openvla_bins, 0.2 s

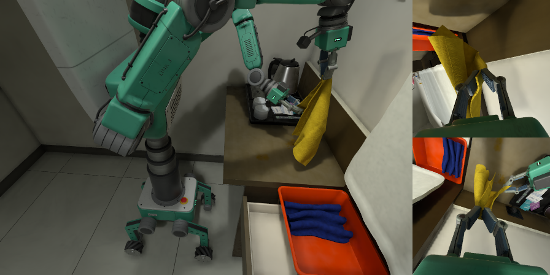R 362 -190 612, 23 77 60, -3 -61 79, 5. L 371 -108 797, 73 64 -23, 64 -52 56, 3. Base. Camera 1400, -1 -77 -64

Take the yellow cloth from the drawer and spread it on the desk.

132 133 125 120 113 113 0 134 119 130 131 151 149 0 128 128 128
